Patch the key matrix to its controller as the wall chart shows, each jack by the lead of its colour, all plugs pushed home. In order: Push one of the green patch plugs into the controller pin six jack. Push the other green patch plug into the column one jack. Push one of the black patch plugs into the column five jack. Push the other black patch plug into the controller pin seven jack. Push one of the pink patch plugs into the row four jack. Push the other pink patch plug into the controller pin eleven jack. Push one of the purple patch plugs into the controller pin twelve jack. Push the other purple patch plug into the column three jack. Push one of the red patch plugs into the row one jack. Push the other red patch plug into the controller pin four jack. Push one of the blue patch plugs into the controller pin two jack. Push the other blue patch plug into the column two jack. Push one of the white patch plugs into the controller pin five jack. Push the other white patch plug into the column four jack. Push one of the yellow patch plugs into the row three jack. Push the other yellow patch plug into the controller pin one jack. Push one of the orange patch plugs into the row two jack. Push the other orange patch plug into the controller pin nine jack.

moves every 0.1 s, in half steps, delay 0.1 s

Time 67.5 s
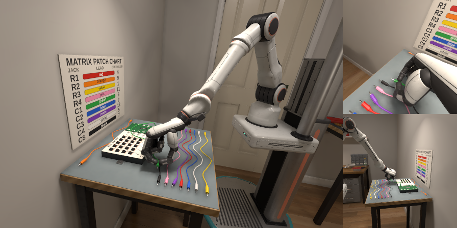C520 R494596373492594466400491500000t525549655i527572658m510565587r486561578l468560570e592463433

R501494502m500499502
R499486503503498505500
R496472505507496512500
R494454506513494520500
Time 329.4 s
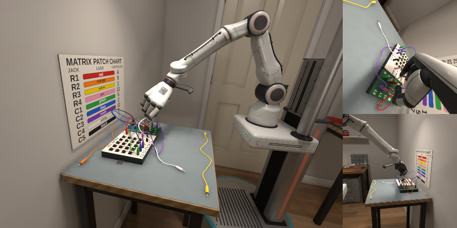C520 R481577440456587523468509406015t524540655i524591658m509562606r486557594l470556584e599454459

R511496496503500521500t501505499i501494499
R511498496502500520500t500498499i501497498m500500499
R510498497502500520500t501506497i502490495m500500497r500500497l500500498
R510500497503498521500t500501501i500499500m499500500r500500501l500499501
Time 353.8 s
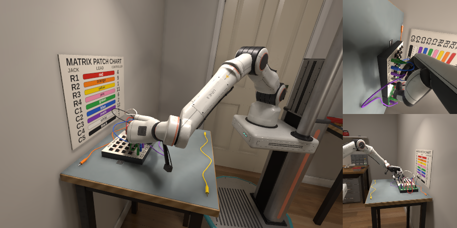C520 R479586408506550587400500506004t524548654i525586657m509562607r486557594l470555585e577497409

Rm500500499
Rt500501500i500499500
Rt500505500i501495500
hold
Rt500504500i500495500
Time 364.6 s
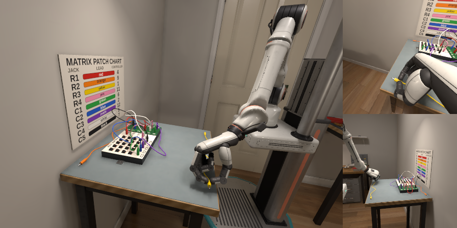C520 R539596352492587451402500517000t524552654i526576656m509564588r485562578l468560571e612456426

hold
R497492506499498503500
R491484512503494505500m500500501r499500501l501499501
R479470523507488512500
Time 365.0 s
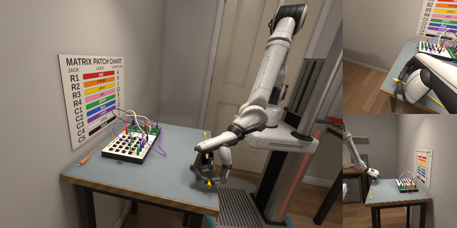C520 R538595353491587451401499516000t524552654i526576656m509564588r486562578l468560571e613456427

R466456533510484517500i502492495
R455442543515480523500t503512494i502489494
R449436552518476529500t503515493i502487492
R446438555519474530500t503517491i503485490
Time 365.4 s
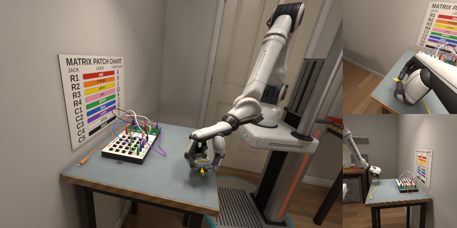C520 R529585361484590459401483502000t524552654i526576656m509564589r485562579l469559572e615451436

R443440555521476529500t504519490i504483489
R447446553523478529500t504522488i504481487
R448450550524478530500i504480487
R449456549523480529500t505524487i505478486
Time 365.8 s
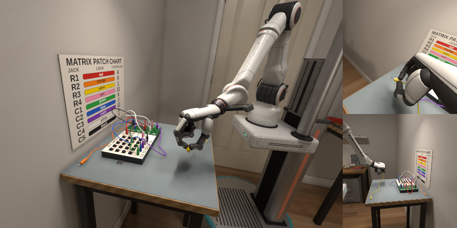C520 R517573373470591470409463479000t525552654i527576656m509564589r485562579l469559572e618449445

R451460548522482527500t504524487
R455464546524482526500
R455466546525482525500
R456470545524484523500
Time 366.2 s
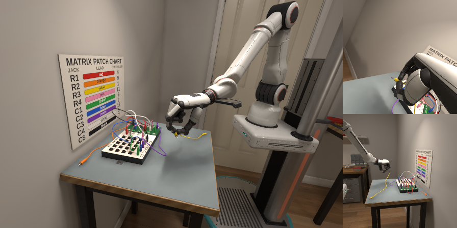C520 R505564384456588481423452458000t525552654i526576656m509564589r485562579l469559572e618448449

R457474542524484523500
R459478541523484521500
R460480543525486520500
R458482544525486520500
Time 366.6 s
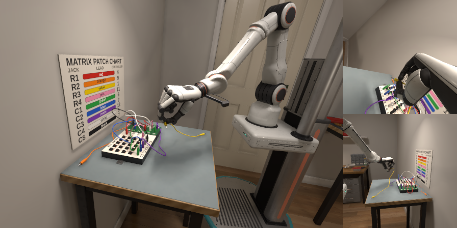C520 R495559394443582492438451439000t525552654i526576656m509564589r485562579l469559572e616448451

R457484542527484519500
R456486545530482520500
R455486546530482520500
R455490546531482519500
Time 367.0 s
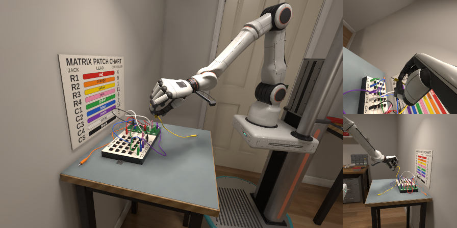C520 R483555405430572502456459420000t525552654i526576656m509564589r485562579l469559572e612449453

R453494547534482520500
R450496551534480520500
R449500552534478520500
R452508550533480518500
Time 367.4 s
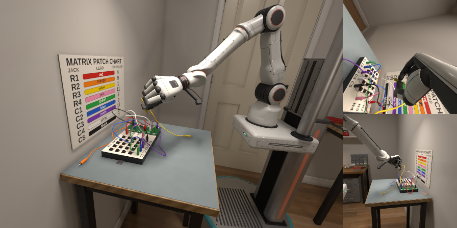C520 R472554414421561507472475407000t525552654i526576656m509564589r485562579l469559572e605452455

R457516547532480516500
R468526536526484513500
R479538523517490509500
R491544512507494505500
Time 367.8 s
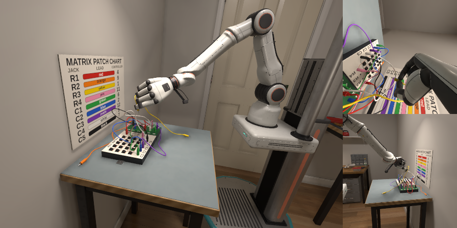C520 R463560423413549508488495401000t525552654i526576656m509564589r485562579l469559572e596456457

R498540505
R504530503
R503520501
R503510501
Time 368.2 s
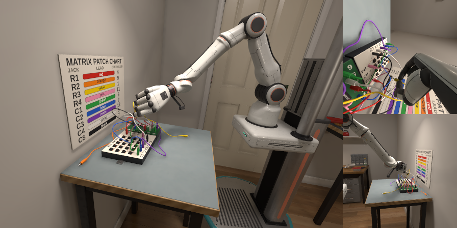C520 R462566424413548507489496401000t525552654i526576656m509564589r485562579l469559572e591459457

hold
hold
hold
hold
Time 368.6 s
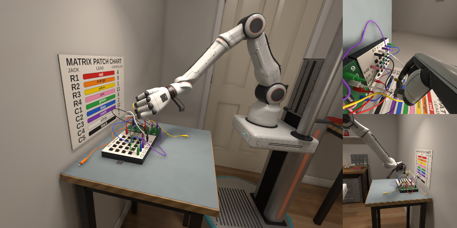C520 R462567424413549507489496401000t525552654i526576656m509564589r485562579l469559572e591459457

hold
hold
R503496501
hold
R503498501
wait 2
R503510501503500501500
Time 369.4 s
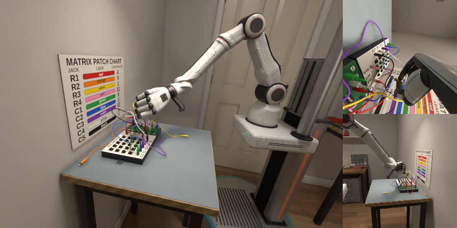C520 R462567424413549507489496401000t525552654i526576656m509564589r485562579l469559572e591459457

R503526501504500500500
R504546500505500502500
R506560499505500502500
R506560499505500502500
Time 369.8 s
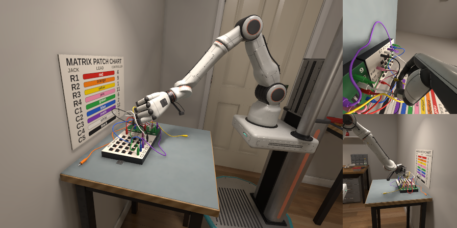C520 R463577424413548510489500401000t525552654i526576656m509564589r485562579l469559572e586463456

R504550500505500502500
R504534500
R504520500
hold
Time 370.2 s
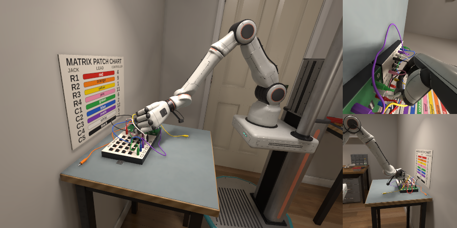C520 R463585423413547511489502401000t525552654i526576656m509564589r485562579l469559572e581467455

hold
hold
R498504501
R493506499
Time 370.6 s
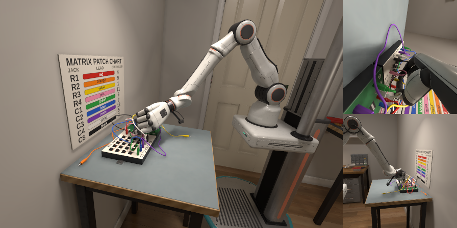C520 R462586423413548511489502401000t525552654i526576656m509564589r485562579l469559572e581467455

R496508500
R503508501
R508506502
R512506505
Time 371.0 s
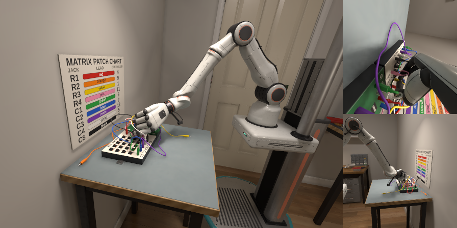C520 R462587423413547511489502401000t525553654i526576656m509564589r485562579l469559572e580468455

R516506507
R518506508
R514502504
R512504500499498503500t503524487i505476485
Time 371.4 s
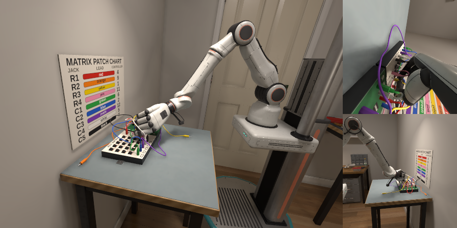C520 R463587424413548511488502401000t524553654i526576657m509564589r485562579l469559572e580467455

R512508500498498501500
R510510501
Rt504525486i505475484
hold
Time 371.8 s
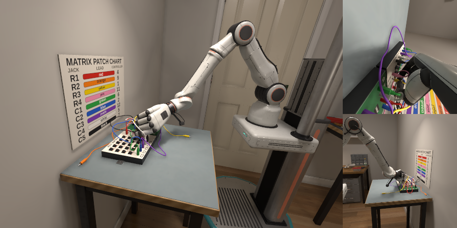C520 R464588423413548510489501401000t523553655i526576658m509564589r485562579l469559572e580468455

R509506504
Rt505526485i506474483
hold
R506508503
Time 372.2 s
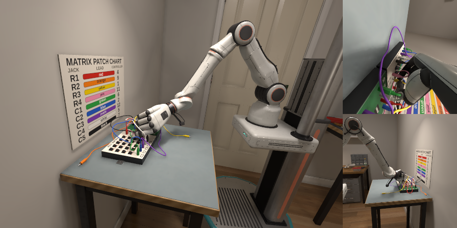C520 R464588423413548510489501401000t523553656i526576658m509564589r485562579l469559572e580468455

R508510502
R509510504
R509510504
hold
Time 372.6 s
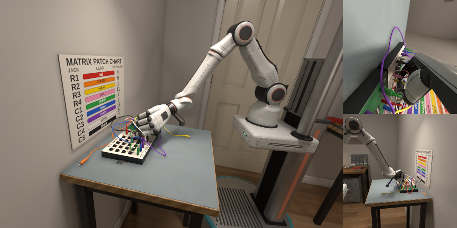C520 R464588423413548510489501401000t523553656i526576658m509564589r485562579l469559572e580468455

hold
R506504503501498502500
R505500504
R505498504499498503500
hold
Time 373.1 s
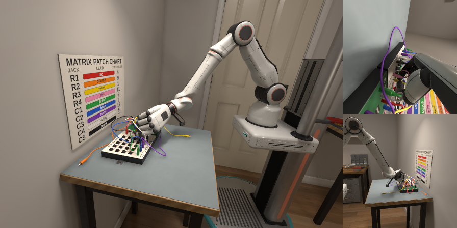C520 R464588423412547510489500401000t523553656i526576658m509564589r485562579l469559572e580468455

hold
R503498498501500502500
R504498495
hold
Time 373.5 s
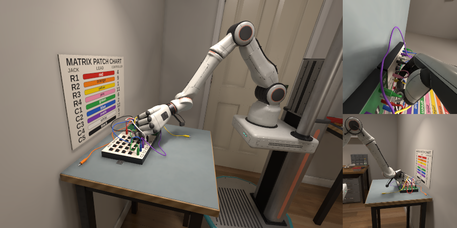C520 R464588423412547511488501401000t523553656i526575658m509564589r485562579l469559572e580468454

R503498498
hold
hold
R504498503
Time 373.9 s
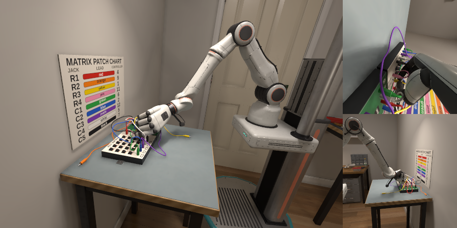C520 R464588423412547511489501401000t523553656i526575658m509564589r485562579l469559572e580468454

R504498507
R506498510
R505500513
hold
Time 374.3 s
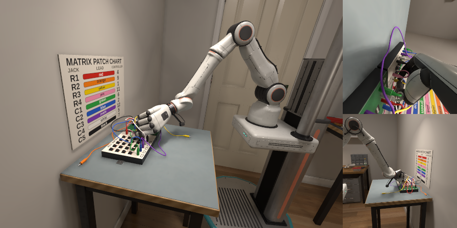C520 R464588423412547510489501401000t524553656i526576659m509564589r485562579l469559572e580468455

R505500509
hold
Rt504527484i506474481
hold
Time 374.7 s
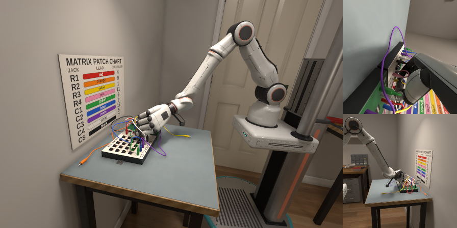C520 R464588423412547511488500401000t524553656i526576659m509564589r485562579l469559572e580468455

R506502506
R506504506
R506508503
R506512503502498499500
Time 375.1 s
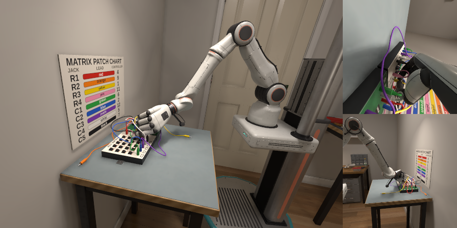C520 R464588423412547511488500401000t523554656i526576659m509564589r485562579l469559572e579468455

R508518502
R509522504
R508526507
R508528507501498497500
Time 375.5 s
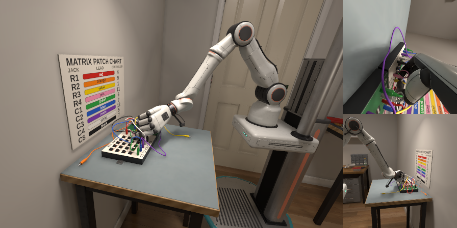C520 R465589423412546510489501401000t521554656i526576659m509564589r485562579l469559572e579469455

hold
hold
R506522506
hold
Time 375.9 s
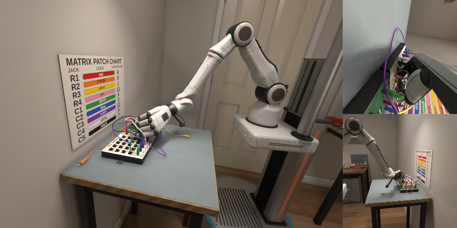C520 R465590423412547510489501401000t520554655i526577659m509564589r485562579l469559572e579469455

hold
R503516505t507522487i505477484m500499502r500499502l501499502
R501508506501500502500t505510494i502491492m500497506r500497506
R500504504t505498498i500505497m500496511r500498508l501498506
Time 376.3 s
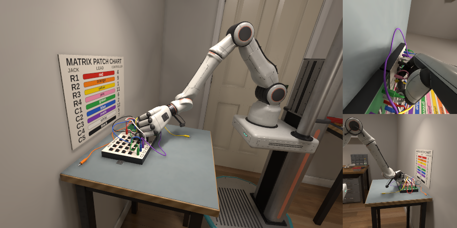C520 R465590423413548510489501401000t521554655i526577659m509563590r485560582l469559574e579469455

R500502504t504495499i499508498m500499509r500497510l501497510
R498496505t504494500i499508499m500500508
R497490504498498501500i499507501m500501507r500498505l501499506
R499484503496500497500t501497500i499505500m500501508r500500503
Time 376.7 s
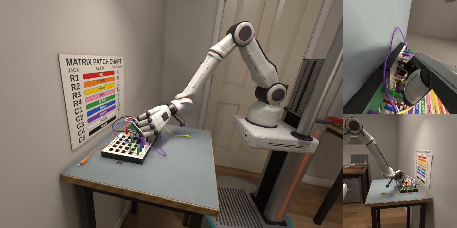C520 R465589423413548510489501401004t525548654i525586656m509561602r486557593l470555584e580468455

R499480503498500497500m499501508
R499482503499500498500t500498501
R501490502t500502500m499500500
Rt500507498i501494498m500499496r500500497l500500498
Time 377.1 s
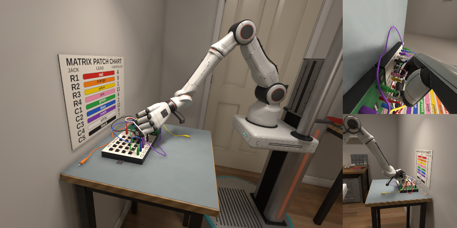C520 R464587424414550510489500401006t525547655i525588656m508562608r486557594l470555585e581467455

Rt500512496i502489496m500499495r500500496l501500496
Rt501514494i502487494m501499495r500500496
Rt501509496i502491496m500500495r500500496l501501496
Rt501506498i501495498m500500495r500500496l501501496
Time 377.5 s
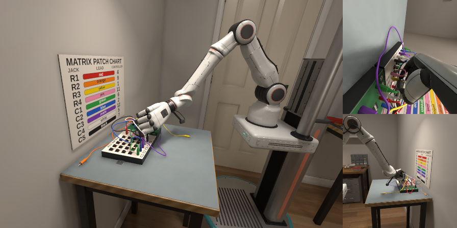C520 R464586424414550510489500401000t525556652i526580654m509561601r486557589l470556581e581466455

Rt500503500i500497500m500500495r500501496
Rt500501501i500499501m500501497l500501498
R500504500t500500501i500500501m500501500r500501500l500500501
R500506500t500501500i500499500m500501502r500501502
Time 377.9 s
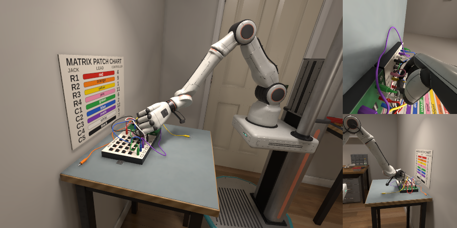C520 R465586424414550510489500401000t524556653i526580655m509562597r486558586l470557578e581467455

R503510501499500498500i500499500m500500503r500500503l500499502
R504512500t501503499l500500502
R505514502i500497499
R505516502501500497500t501504499l501500500
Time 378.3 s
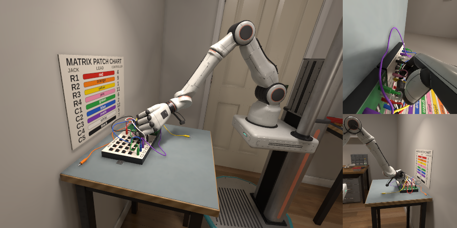C520 R465589424414550510489500401000t524555654i526581656m509561599r486558588l469557580e580468455

R505514502t501505498
R505512502t502506498i501495498m500501500r500500499
Rl500500499
Rt502507497i501494497m500500499
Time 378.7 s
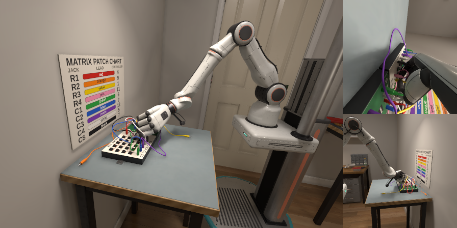C520 R465590424415552510488500401000t523555654i526581656m509562598r486558588l470556579e580468455

Rt502508497i501493497r500501499
Rt502509496m500500499
Ri501492496l501500499
R505512502t503510495i502491495r499500499
R505514502500498500500t503511495m500500499l500501499
